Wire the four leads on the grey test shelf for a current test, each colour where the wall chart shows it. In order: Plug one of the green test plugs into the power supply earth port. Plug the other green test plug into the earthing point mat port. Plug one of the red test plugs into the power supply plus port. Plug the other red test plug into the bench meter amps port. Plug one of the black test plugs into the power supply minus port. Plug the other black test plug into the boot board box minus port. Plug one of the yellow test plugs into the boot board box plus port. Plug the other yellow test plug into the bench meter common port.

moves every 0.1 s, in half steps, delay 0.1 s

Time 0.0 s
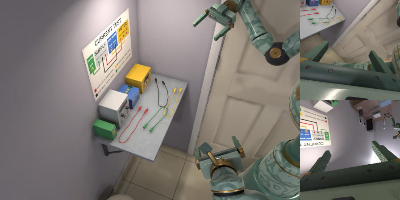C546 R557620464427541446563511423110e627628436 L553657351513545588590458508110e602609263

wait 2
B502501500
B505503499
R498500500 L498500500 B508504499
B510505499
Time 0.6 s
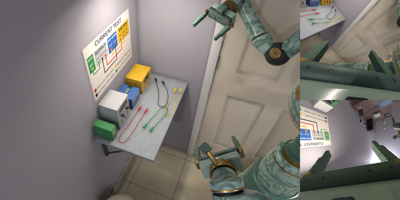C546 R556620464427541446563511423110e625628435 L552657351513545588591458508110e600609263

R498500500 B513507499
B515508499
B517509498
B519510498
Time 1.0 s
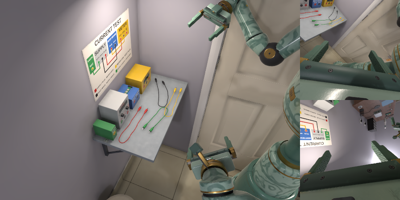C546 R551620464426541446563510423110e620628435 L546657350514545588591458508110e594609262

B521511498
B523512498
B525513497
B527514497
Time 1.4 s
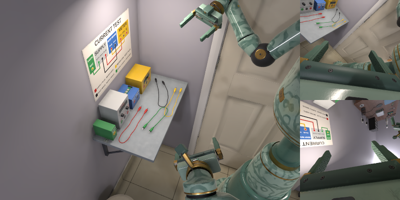C546 R540620463426541447562510422110e607628433 L535657349514545588591458507110e580609261

B528514497
B529515497
B530516497
B530516497
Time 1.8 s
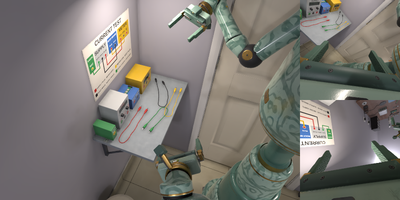C546 R529620462426541447561510422110e597628432 L522657349515545588591458506110e569609260

B531516497
B532516497
B532517497
B532517497
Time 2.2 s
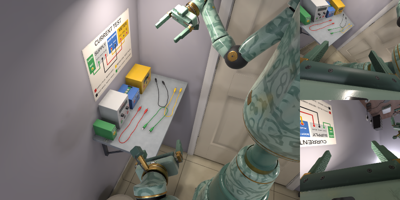C546 R512620461425541448561510421110e579628430 L505657348516545588591458505110e549609258

B532516497
B531516497
B530516497
B530516497
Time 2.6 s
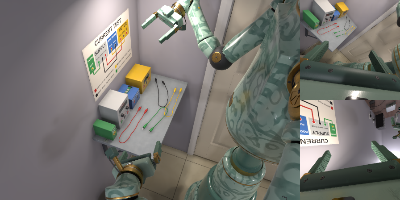C546 R499620460425541449560510421110e568628429 L491657347517545588591458504110e537609257

B529515497
B527514497
B526514498
B525513498
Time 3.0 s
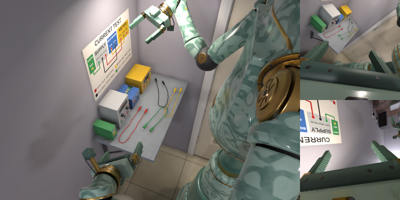C546 R485620459424541449559510420110e551628427 L475657346517545588591458503110e518609256

B523512498
B521511498
B519510498
B517509498
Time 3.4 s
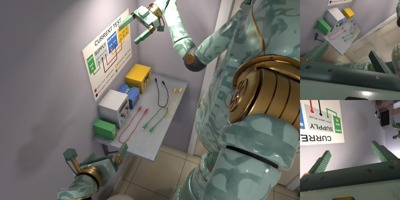C546 R474620459424541450559510420110e541628426 L464657346518545587591458503110e507609255

B514507498
B512506499
L504498500 B510505499
B507504499
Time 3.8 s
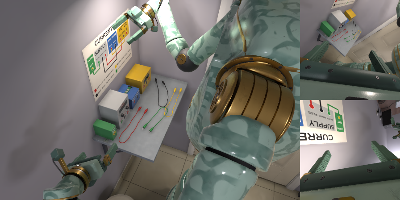C546 R468620458424541450558510419110e535628426 L458657345518545587591458503110e501609255

B504503500
hold
hold
hold
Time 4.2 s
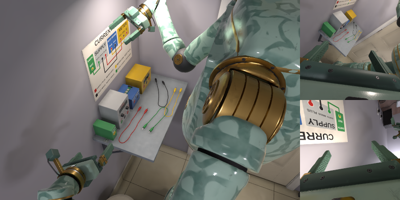C546 R466620458424541450558510419110e534628425 L456657345518545587591458502110e499609254

hold
hold
hold
hold
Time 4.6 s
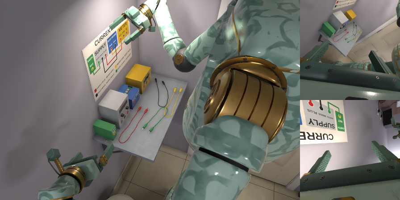C546 R467620458424541450558510419110e534628425 L456657345518545587591458503110e499609254

hold
hold
hold
R500504502504502498500
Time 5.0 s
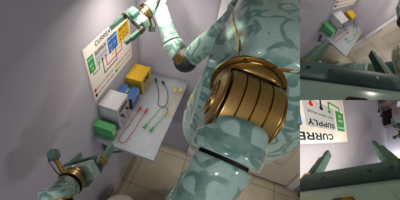C546 R467620458424541450558510419110e534628425 L456657345518545587591458503110e499609254

R500512506510504495500
R501518510517504493500
R503524516523506492500e512510501
R502528520529508490500e516512501
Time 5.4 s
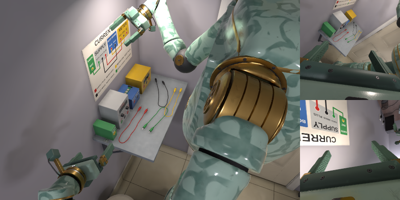C546 R467624460424550458556517419110e536629425 L456657345518545587591458503110e499609254

R502530526535510489500e518512499
R504528530541510487500e520514498
R505526535547512488500e522516498
R507522541553512490500e524518496
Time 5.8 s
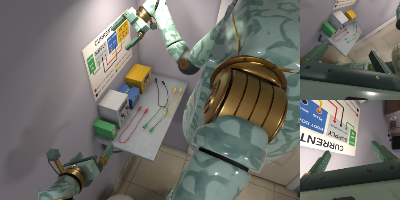C546 R467629466426564478553534422110e539631425 L456657345518545587591458503110e499609254

R509512543557512490500e527518494
R509500543561512493500e531518494
R507484543567510495500e535518495
R505468538570510499500e537518493
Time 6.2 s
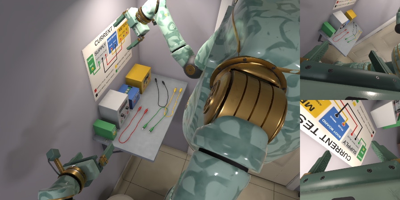C546 R468630476431569520549565443110e546636424 L456657345518545587591458503110e499609254

R504450532572510505500e539518493
R502434526571508509500e540518495
R502418520571508515500e540516501
R503404516568510523500e538514505
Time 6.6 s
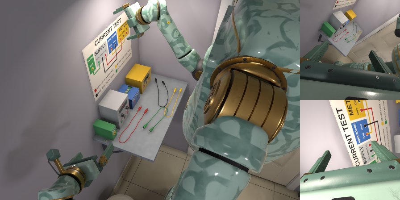C546 R469617482430544556541589482110e555640424 L456657345518545587591458502110e499609254

R505392514566512529500e535512511
R509384513566510535500e533510517
R511382509563506539500e530508524
R512380503559500543500e524504532
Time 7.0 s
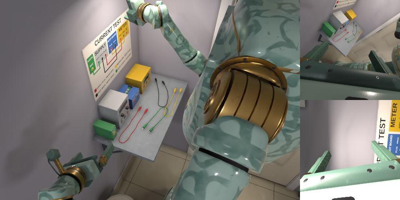C546 R470596484429501571521596520110e560642426 L456657345518545587591458502110e499609254

R512384495557494542500e521500538
R509394481557484540500e521498542
R507408464556474534500e519496544
R502428450552464526500e519496544
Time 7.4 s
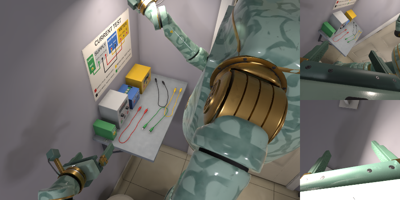C546 R472571481432452555491581558110e565642434 L456657345518545587591458503110e499609254

R497450438549456514500e519494544
R492476425546452502500e519492542
R488502417543450489500e521490540
R485532413540448475500e521490538
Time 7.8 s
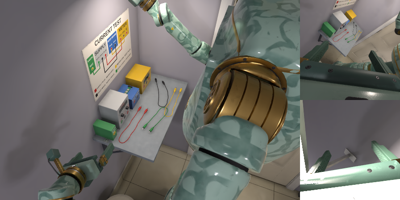C546 R471563466425435510463555575110e569641444 L456657345518545587591458503110e499609254

R487558413537448463500e521490538
R490582415534454452500e523490536
R496604423532460444500e523488534
R503620434533468436500e522488532
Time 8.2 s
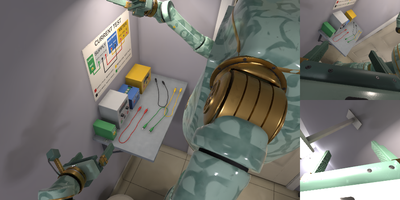C546 R468577446414462466451547573110e574639451 L456657345518545587591458503110e499609254

R514630449533476432500e520488530
R523634468531486430500e520488528
R531632486531496432500e518488527
R538626507531504434500e518488525
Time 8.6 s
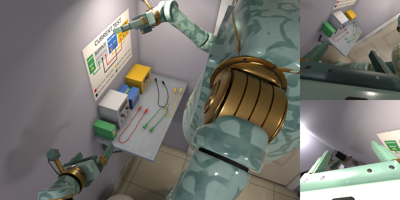C546 R472606436415516451464551578110e579637456 L456657345518545587591458503110e499609254

R544614521531510438500e516488523
R549600536530516444500e515488519
R551586546530522452500e515490517
R548570552529524458500e511490517
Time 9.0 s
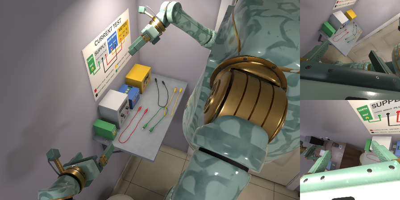C546 R483632443429564471497539592110e584634461 L456657345518545587591458502110e499609255

R548554554529524464500e509492515
R546542556527526468500e507492515
R542530551524526474500e507492513
R536520549522522480500e505492510
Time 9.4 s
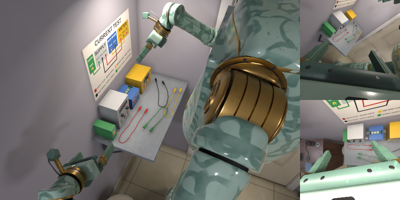C546 R492642454443582498522518596110e586633463 L456657345518545587591458503110e499609254

R531514542519518485500e505494508
R527508534517516489500e504496506
R522504528515514491500e502496504
R514502521511510493500
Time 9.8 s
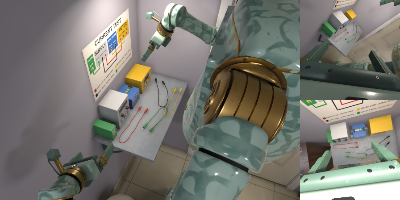C546 R498644462451586514534504594110e587632464 L456657345518545587591458503110e499609254

R509500513506506496500
hold
hold
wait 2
R500506500e500502506 L500506500e500506500
